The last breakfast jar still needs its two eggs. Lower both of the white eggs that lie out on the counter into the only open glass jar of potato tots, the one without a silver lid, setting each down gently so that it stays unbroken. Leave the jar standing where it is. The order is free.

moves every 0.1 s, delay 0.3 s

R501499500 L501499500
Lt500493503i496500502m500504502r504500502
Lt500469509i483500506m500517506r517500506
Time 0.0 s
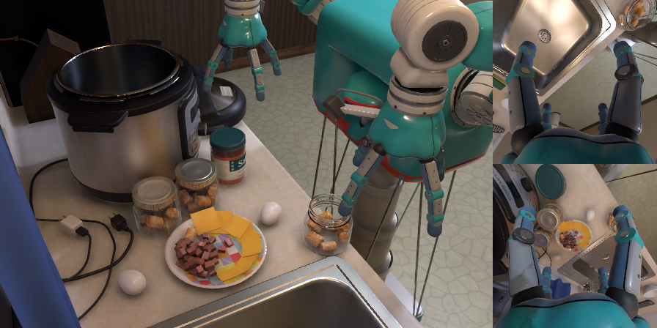C538 R496602449500600501542500409126t500427623i572500623m500572623r428500623e495560521 L543596361501600500458500591126t500573623i573500623m500427623r427500623e613557369

R501498501 L501498501t500441506i464500509m500536509r536500509
Lt500422491i454500507m500546507r546500507
Lt500432480i458500502m500542502r542500502
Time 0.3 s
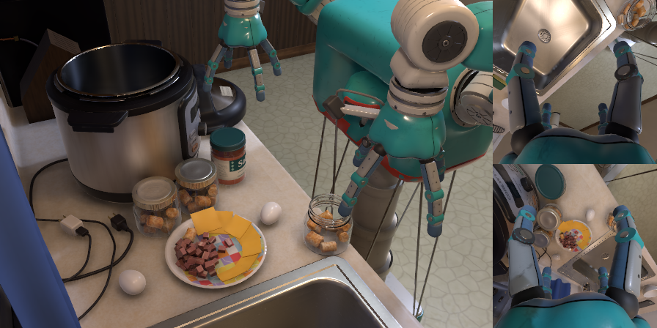C538 R496602449500600501542500409126t500427623i572500623m500572623r428500623e495560521 L543596361501600500458500591126t500573623i573500623m500427623r427500623e613557369

Lt500458481
Li485500498m500515498r515500498
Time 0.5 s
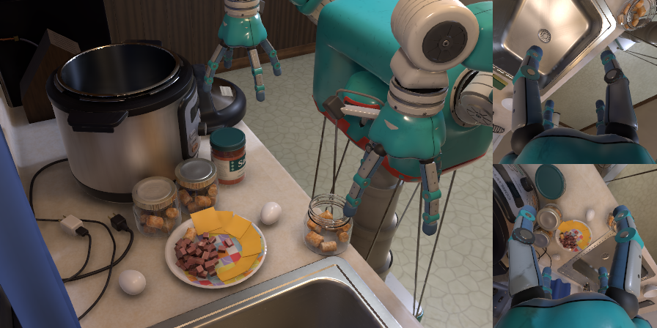C538 R496602449500600501542500409126t500427623i572500623m500572623r428500623e495560521 L543596361501600500458500591093t500546632i560500628m500440628r440500628e613557369

Lt500494495
Li499500500m500499500
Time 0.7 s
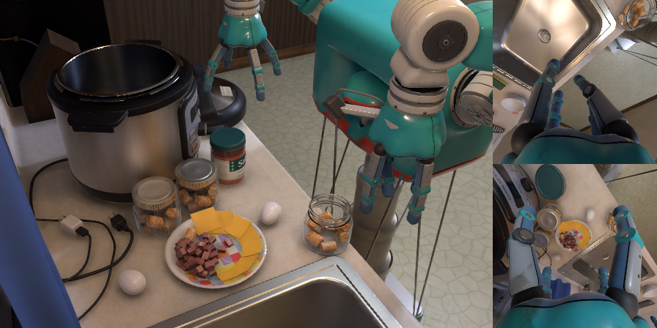C538 R496602449500600501542500409126t500427623i572500623m500572623r428500623e495560521 L543596361501600500458500591016t500496623i533500632m500467632r467500633e613557369

Lt500512507i497500499m500502499
Lt500513507i491500497m500512497
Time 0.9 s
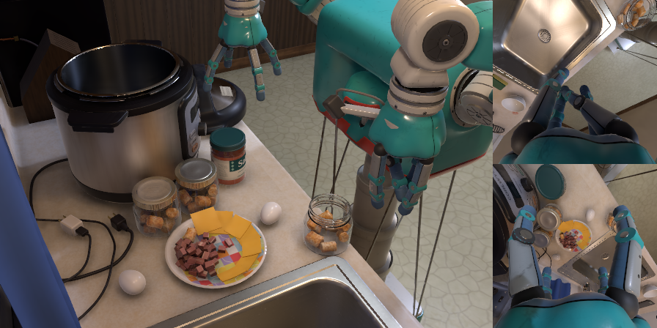C538 R496602449500600501542500409126t500427623i572500623m500572623r428500623e495560521 L543596361501600500458500591000t500483615i521500631m500477631r479500631e613557369

Lt500511505i485500495m500520494
Lt500511503i483500493m500520493
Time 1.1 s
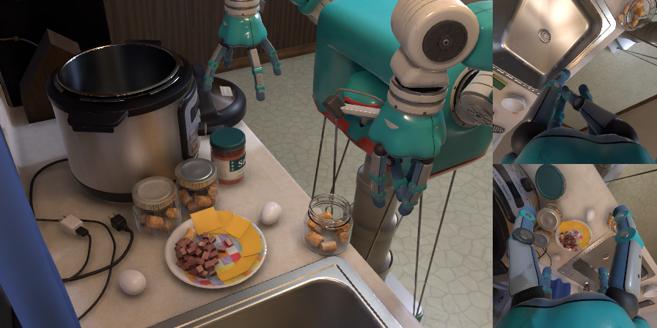C538 R496602449500600501542500409126t500427623i572500623m500572623r428500623e495560521 L543596361501600500458500591000t500482615i519500631m500476632r482500631e613557369

Lt500512503i486500493m500518492
Lt500513503m500516493
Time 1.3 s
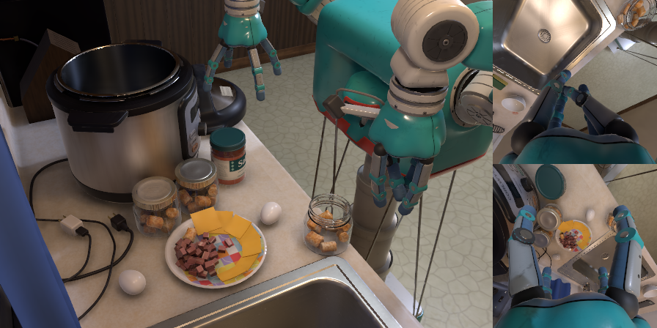C538 R496602449500600501542500409126t500427623i572500623m500572623r428500623e495560521 L543596361501600500458500591000t500489619i516500630m500479631r482500631e613557369

Lt500514504i488500494m500515493
Lt500516505i487500493m500514493
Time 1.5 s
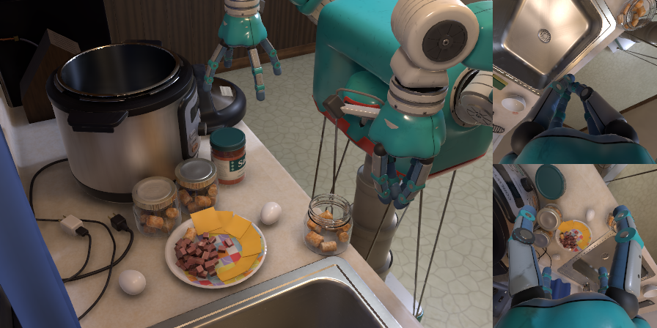C538 R496602449500600501542500409126t500427623i572500623m500572623r428500623e495560521 L543596361501600500458500591000t500495621i509500627m500488628r482500631e613557369

Lt500518505i486500493
Lt500518504m500510494
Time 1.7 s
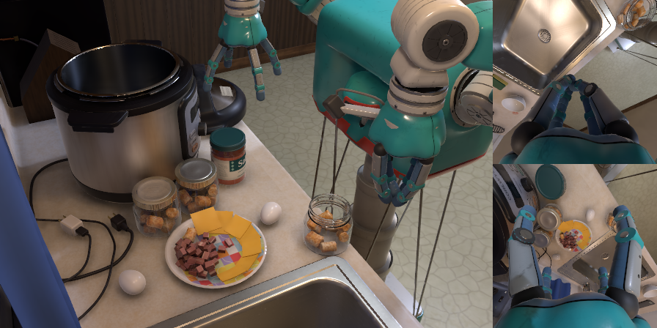C538 R496602449500600501542500409126t500427623i572500623m500572623r428500623e495560521 L543596361501600500458500591000t500498620i509500627m500491627r482500631e613557369

Lt500518503i487500493m500510494
Lt500522502m500510494
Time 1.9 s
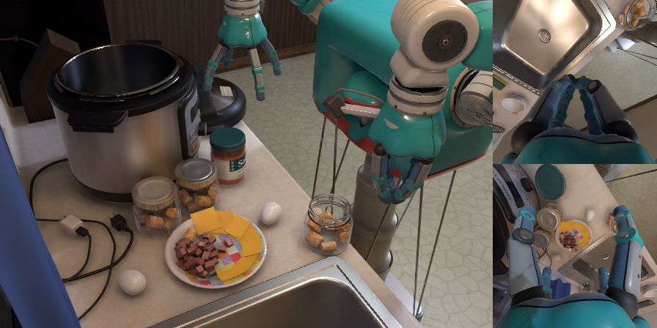C538 R496602449500600501542500409126t500427623i572500623m500572623r428500623e495560521 L543596361501600500458500591000t500505622i508500627m500495626r482500631e613557369

Lt500524501m500510493
Lt500524499m500510493
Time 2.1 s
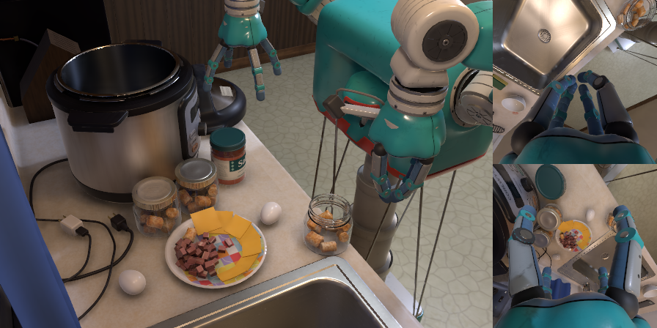C538 R496602449500600501542500409126t500427623i572500623m500572623r428500623e495560521 L543596361501600500458500591007t500517626i507500626m500496625r482500631e613557369

Lt500523497m500511493
L502498501t500519496i486500492m500511492
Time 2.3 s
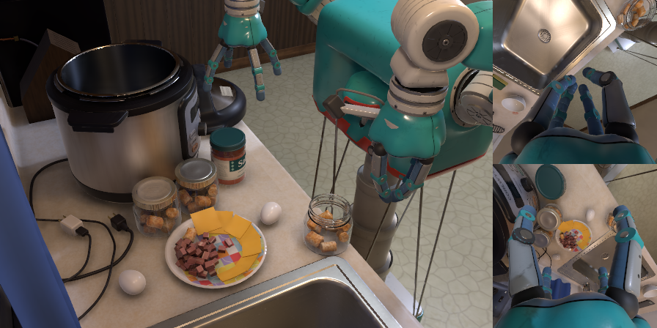C538 R496602449500600501542500409126t500427623i572500623m500572623r428500623e495560521 L543596361501600500458500591019t500528627i507500626m500496624r482500631e613557369

hold
Lm500509493
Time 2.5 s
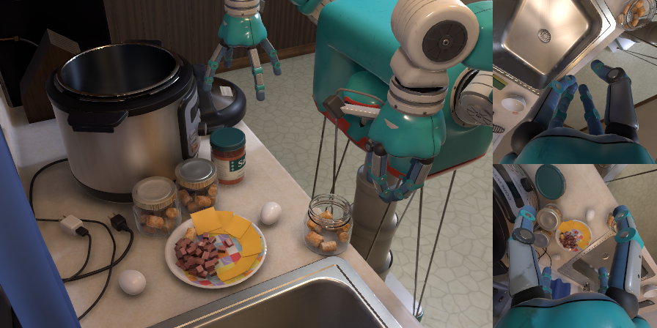C538 R496602449500600501542500409126t500427623i572500623m500572623r428500623e495560521 L543596361501600500458500591032t500543628i508500626m500498623r482500631e613557369

Li487500492m500505494
Li489500493m500503495
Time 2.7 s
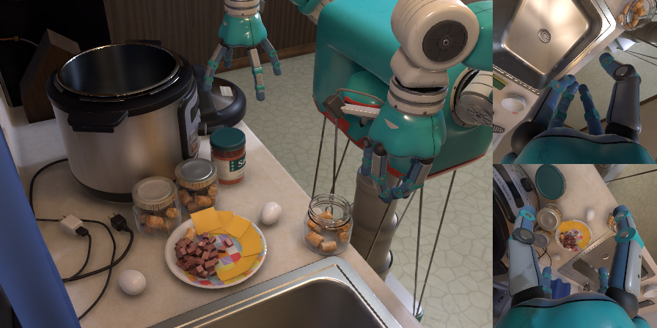C538 R496602449500600501542500409126t500427623i572500623m500572623r428500623e495560521 L543596361501600500458500591042t500556625i508500627m500501621r482500631e613557369

Li508500501m500487507
Li508500501m500491504
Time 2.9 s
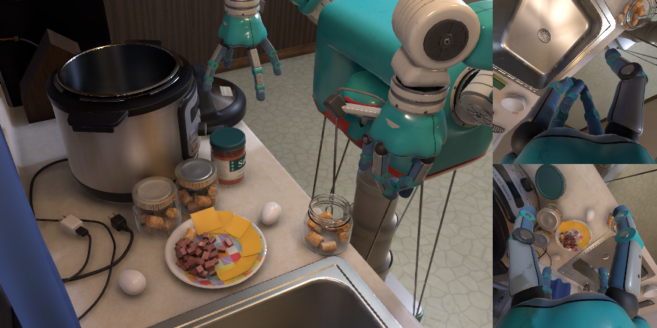C538 R496602449500600501542500409126t500427623i572500623m500572623r428500623e495560521 L543596361501600500458500591039t500561624i503500624m500509615r482500631e614557369

Lm500491504
Li512500503m500483510
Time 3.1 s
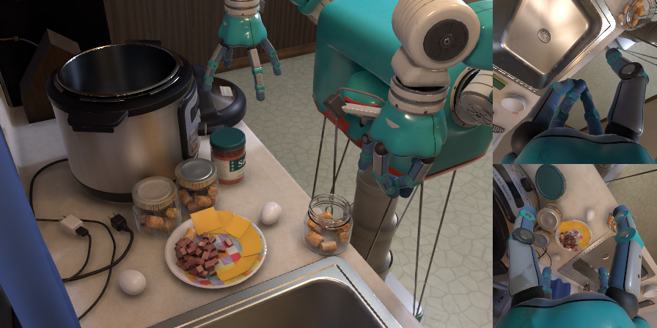C538 R496602449500600501542500409126t500427623i572500623m500572623r428500623e495560521 L543596361501600500458500591037t500562624i500500622m500512611r482500631e614557369

Li514500504m500483510
Li514500504m500483510
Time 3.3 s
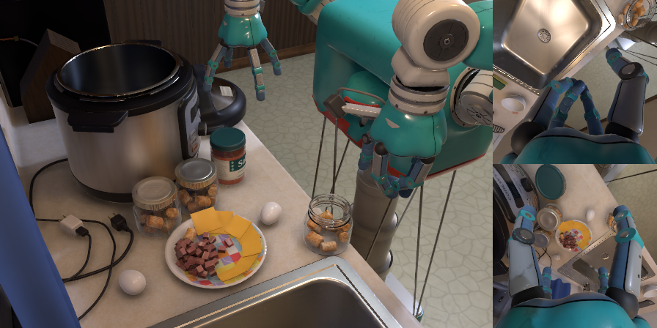C538 R496602449500600501542500409126t500427623i572500623m500572623r428500623e495560521 L543596361501600500458500591039t500562624i502500622m500510612r482500631e614557369

Li514500503m500482508
Li514500502m500481506
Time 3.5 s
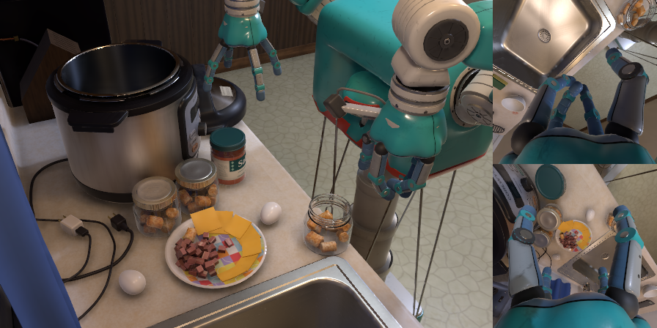C538 R496602449500600501542500409126t500427623i572500623m500572623r428500623e495560521 L543596361501600500458500591045t500562624i509500623m500504614r482500631e614557369

Li513500501m500481505
Li513500500m500480504
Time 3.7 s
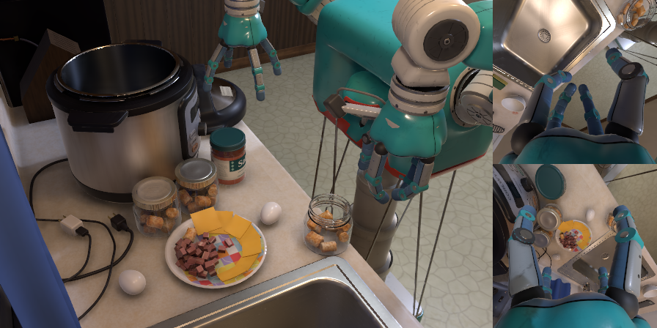C538 R496602449500600501542500409126t500427623i572500623m500572623r428500623e495560521 L543596361501600500458500591055t500562624i516500625m500494621r482500631e614557369

Li513500500m500480502
Li514500499m500480501
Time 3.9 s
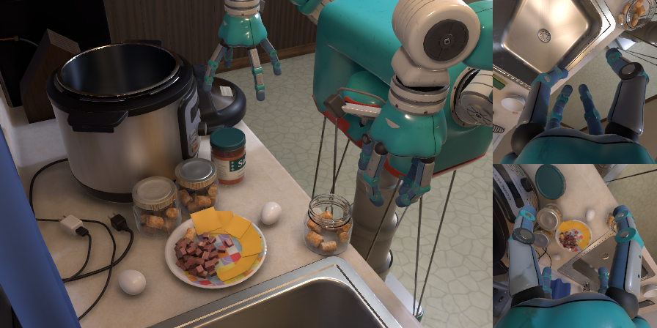C538 R496602449500600501542500409126t500427623i572500623m500572623r428500623e495560521 L543596361501600500458500591067t500562624i525500627m500482626r482500631e614557369

Li514500499m500479499
L499499501t500503500i503500500m500496500
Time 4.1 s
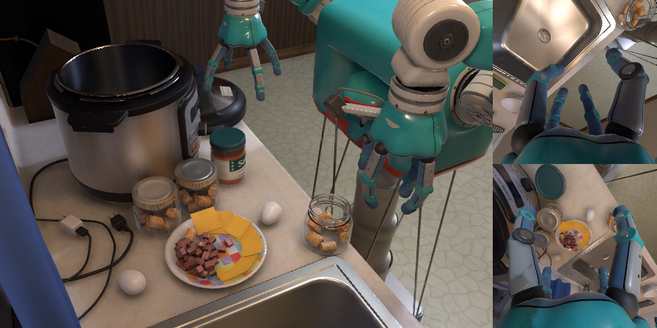C538 R496602449500600501542500409126t500427623i572500623m500572623r428500623e495560521 L543596361501600500458500591075t500562624i531500628m500474628r482500631e614557369

R500498504 L495501502i503500500m500496500
R499498508 L488504505i503500500m500496499
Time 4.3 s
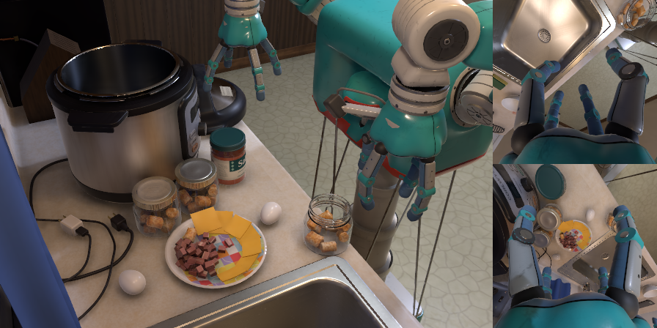C538 R496602449500600501542500409126t500427623i572500623m500572623r428500623e495560521 L543596361501600500458500591086t500562624i538500628m500463630r482500631e614557369

R498497513 L476509509500502502500t500502499i502500499m500496500
R497497517 L464513513501503504500i502500499m500496499
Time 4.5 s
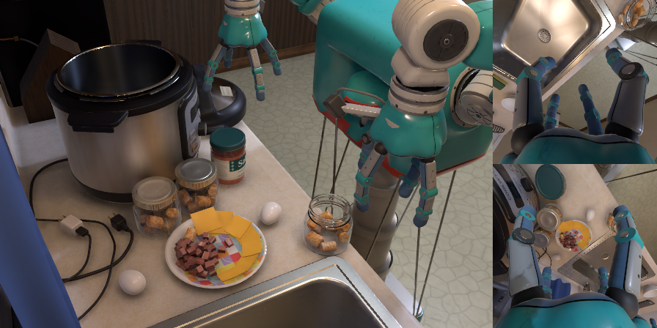C538 R496602449500600501542500409126t500427623i572500623m500572623r428500623e495560521 L543596361501600500458500591099t500563624i546500627m500450630r482500631e613557369

R496496522 L455518517502506506500i502500499m500496499
R495495526 L449520519503509509500t500501500i503500500m500496499
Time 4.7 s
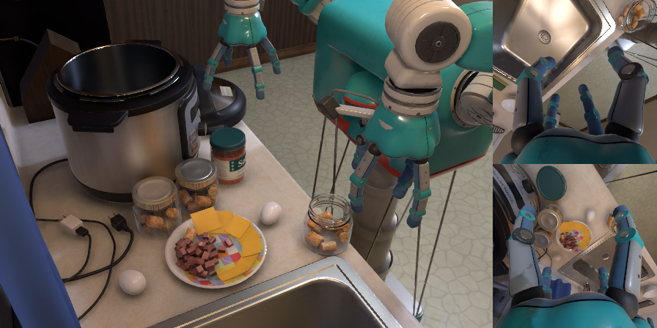C538 R496601451500600501542500409126t500427623i572500623m500572623r428500623e494560523 L540597362501600500458500591101t500565624i546500627m500451630r482500631e611557369

R495494528 L447521520503512512500i504500500m500496499e469502503
R495494529 L448522520503513515500m500496499e471505502
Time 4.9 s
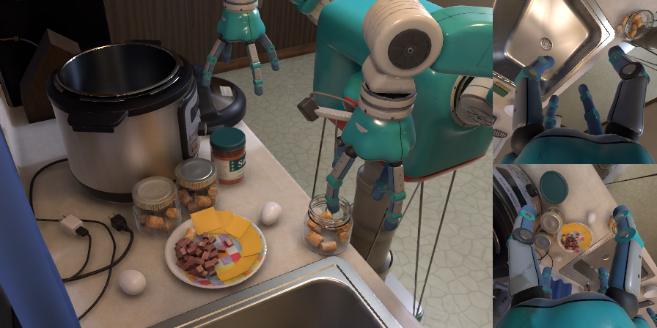C538 R495601454500600500542500409126t500427623i572500623m500572623r428500623e493559526 L533600365498600501460499592105t500566623i547500627m500448630r482500631e606556370

R496494529 L449522520502514516500m500496499
R496495529e496496528 L449522520502515517500i502500499m500496499
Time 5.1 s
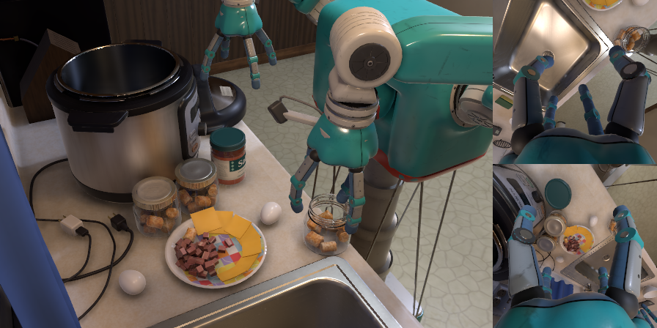C538 R494600460500600500542500409126t500427623i572500623m500572623r428500623e490559532 L522605369493600503466495594107t500567623i549500627m500446629r482500631e598556370

R496495527 L448522520501515518500m500496499
R496495524 L448523520500514517500i502500499m500496499
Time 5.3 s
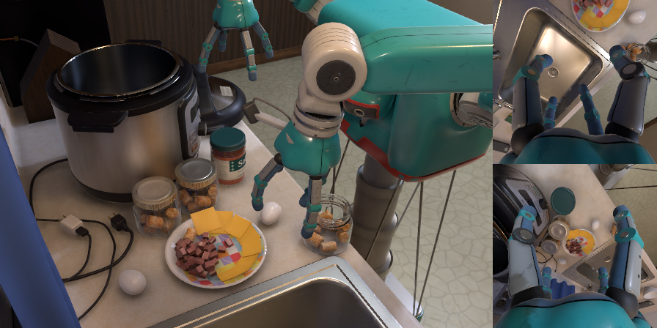C538 R492599466500600500542500409126t500427623i572500623m500572623r428500623e489558538 L510610373483598506476490596110t500567623i551500627m500444628r482500631e592556371

R497495521 L448524519500512516500i503500499m500496499
R498496516 L446525518499510514500i503500499m500496499
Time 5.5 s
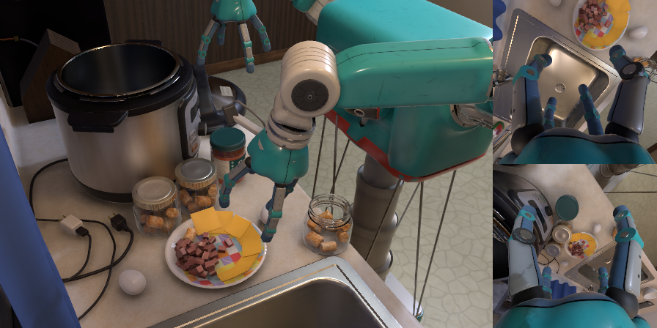C538 R491598472500600500542500409126t500427623i572500623m500572623r428500623e488557544 L498615377473596510488486598112t500567623i552500627m500442628r482500631e586559371

R499497510 L447527518499507511500i504500499m500496499
R499498506 L448531518499505508500i504500499m500496499
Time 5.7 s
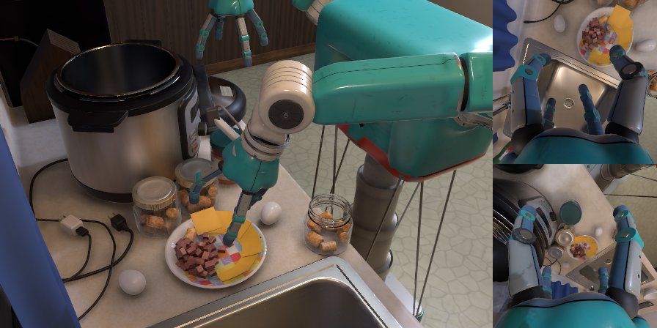C538 R490598477500600500542500409126t500427623i572500623m500572623r428500623e487557549 L487620382463592514500485599114t500567623i552500626m500440627r482500631e579563371

L453539516i504500499m500496499e457532520
R501499501 L460545513i504500499m500496499e460535522
